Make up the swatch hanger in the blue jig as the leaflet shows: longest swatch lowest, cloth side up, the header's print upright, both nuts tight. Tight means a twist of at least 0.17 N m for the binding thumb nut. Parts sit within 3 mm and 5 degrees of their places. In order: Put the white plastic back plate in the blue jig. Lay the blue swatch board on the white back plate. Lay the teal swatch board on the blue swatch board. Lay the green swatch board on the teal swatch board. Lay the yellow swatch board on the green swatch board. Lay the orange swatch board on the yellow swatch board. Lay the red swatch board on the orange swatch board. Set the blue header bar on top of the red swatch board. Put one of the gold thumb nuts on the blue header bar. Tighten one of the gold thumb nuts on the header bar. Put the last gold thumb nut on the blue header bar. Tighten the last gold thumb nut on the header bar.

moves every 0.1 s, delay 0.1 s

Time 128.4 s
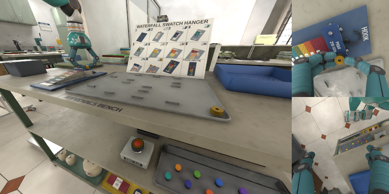C527 R577467222500600500425500566126t500425646i512574647m488574647e619436165 L426520370500600500566500575016t500517629i512483630m488483630e394436308

hold
hold
hold
Lt500489494i500509496m500509495
L499500500t500487492i500510495m500511494
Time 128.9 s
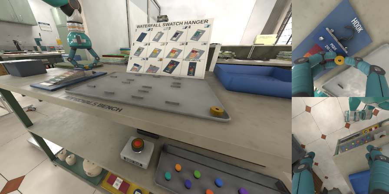C527 R577467222500600500425500566126t500425646i512574647m488574647e619436165 L426521370499600500589500546017t500517629i512483630m488483630e394436308

Li500511495
L499500500500503499500
L499500500500516499500
L499500500500530500500
L499500500500537500500
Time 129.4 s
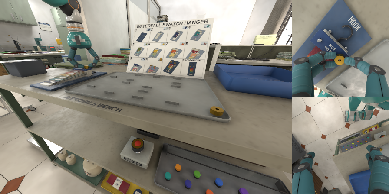C527 R577467222500600500425500566126t500425646i512574647m488574647e619436165 L426520370500600500595500532016t500517629i512483630m488483630e394436308

L499500500500538500500e498504499
L499500500500538500500
L499501500500535499500
L499501501500522499500
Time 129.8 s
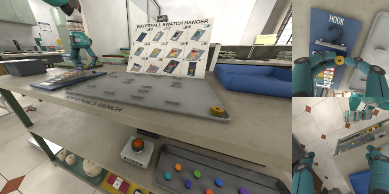C527 R577467222500600500425500566126t500425646i512574647m488574647e619436165 L426520370500600500597500477016t500517629i512483630m488483630e393436308

L499500501500508500500
L499500501500502500500
hold
L499501501500502500500
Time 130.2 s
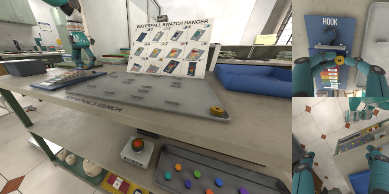C527 R577467222500600500425500566126t500425646i512574647m488574647e619436165 L426520370500600500594500465016t500517629i512483630m488484630e393436308

L499501501500510500500
L500501501500518500500
L499500501500521499500
L499500501500521499500
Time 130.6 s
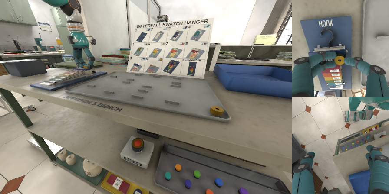C527 R577467222500600500425500566126t500425646i512574647m488574647e619436166 L426520370500600500586500449016t500517629i512483630m488484630e393436308

L499500501501514500500
hold
hold
L500501501500509500500
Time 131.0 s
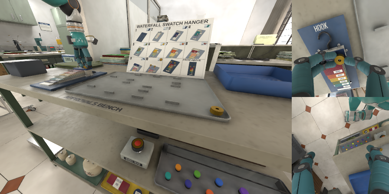C527 R577467222500600500425500566126t500425646i512574647m488574647e619436166 L426520370500600500577500436016t500517629i512483630m488484630e393436308

L500500501500516500500e498504500
L499500501500512500500
L499500501499505499500
hold
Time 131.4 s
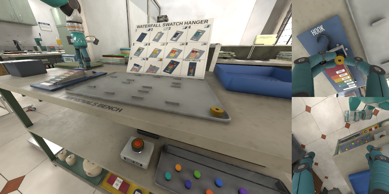C527 R577468222500600500425500566126t500425646i512574647m488574647e619436165 L426520370500600500567500426016t500517629i512483630m488484630e393438307

L500501500500501500500
hold
hold
L499500501500507500500
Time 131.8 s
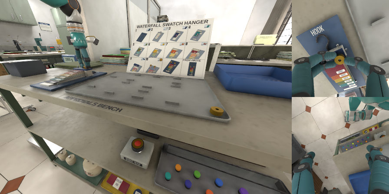C527 R577468222500600500425500566126t500425646i512574647m488574647e619436165 L426521370500600500567500425016t500517629i512483630m488484630e393437307

L499500501500513500500
L500500501500510500500
hold
hold
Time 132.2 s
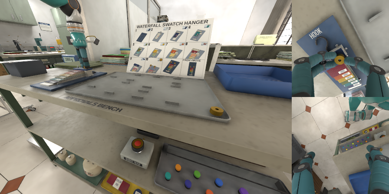C527 R577468222500600500425500566126t500425646i512574647m488574647e619436165 L426521370499600500558501418016t500517629i512483630m488484630e393437308

Lt500490495i500509496m500509496
Lt500496499i500503499m500503499
Lt500501500i500499500m500499500
Lt500502500i500498500m500497500
Lt500503500i500497500m500496500
L499500500t500502499m500497500
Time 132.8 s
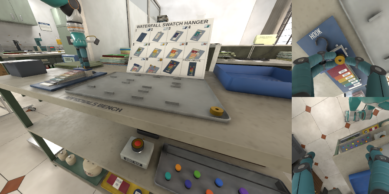C527 R577468222500600500425500566126t500425646i512574647m488574647e619436165 L426520370499600500557501418020t500519630i512482630m488482631e393437308

hold
hold
L500498500t500503500i500497500m500497500
L500489500t500504500i500496500m500496500
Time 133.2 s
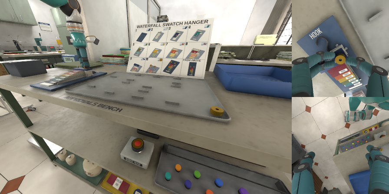C527 R577467222500600500425500566126t500425646i512574647m488574647e619436165 L426520370500600500557500418024t500521629i512480630m488480631e393437307

L503479498
L516478489500501500500
L532484478499502500500
L544493469499503500500e500501501
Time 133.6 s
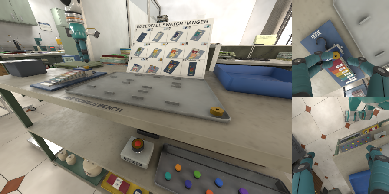C527 R577467222500600500425500566126t500425646i512574647m488574647e619436165 L430513367500600500556500417031t500525629i512477631m488476631e392437306

L551500465e503503506
L554503463500502500500e508502512
L553504463500503500500e512502517
L553503463499503500500
